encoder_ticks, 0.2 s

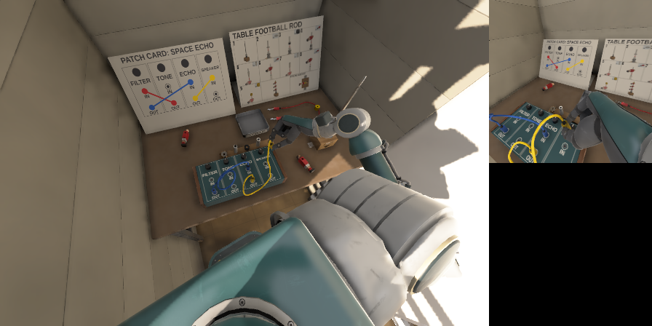R joints -35 34 40 129 84 -68 11, 335 -276 914, 4 64 -77, 100 -5 1, 2, tips 16 34 124, 17 57 126, 6 45 63, -10 43 56, -22 42 51. Torso joints 696. Head -30 63. Camera 105 -36 1397, 39 -22 -89, -50 -87 0
1653,2439,2508,3514,3003,1273,2178,2,16,34,124,17,57,126,6,45,63,-10,43,56,-22,42,51,696,1708,2764

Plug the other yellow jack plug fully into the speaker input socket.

1638,2353,2494,3497,3025,1314,2155,0,18,51,119,19,41,120,6,45,62,-10,43,56,-21,42,51,696,1708,2764
